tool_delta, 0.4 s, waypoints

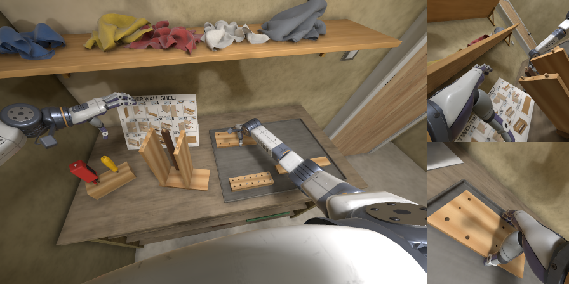R 151 721 593, 1 100 -2, -17 2 98, 96, tips 16 -7 124, 20 112 118, 4 111 123, -13 111 118, -28 104 102. L -328 388 399, 42 84 34, -66 54 -52, 96, tips 15 36 107, 22 -130 107, 4 -131 108, -13 -130 105, -30 -123 86. Base. Head -14 52. Camera 740, 0 79 62, 100 0 0

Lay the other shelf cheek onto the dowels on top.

R500496470502502499493t500557493i501474505m501468502r500494502l499503498 L519471502501492508500t500500500i500500500m500500500r500500500l499498498 B500500500 E501500
